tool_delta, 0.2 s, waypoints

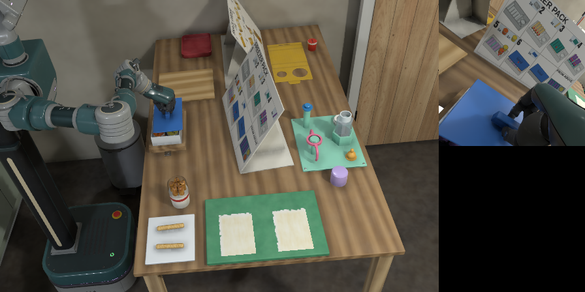R -280 1082 1279, 1 100 1, 100 -1 5, 2, tips 15 34 124, 16 58 125, 7 45 63, -10 42 57, -22 41 51. Base. Camera 1995, -6 71 71, 100 8 0

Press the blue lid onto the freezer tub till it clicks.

R500500500500500500498t501513496i502488496m500499500r500500500l501500500 B500500500
